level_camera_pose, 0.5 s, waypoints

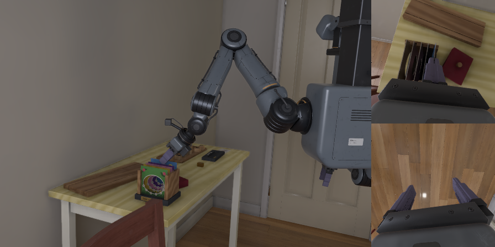R 772 632 1836, -14 99 3, 20 0 98, 94. L -67 399 1328, -59 76 25, 41 2 91, 1. Base. Camera 1338, 1 19 98, 100 -4 0
R693658709486599503520500598094 L483600582441576525541502591001 B500500500

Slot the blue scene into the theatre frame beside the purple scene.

L483602582441576525541502591016
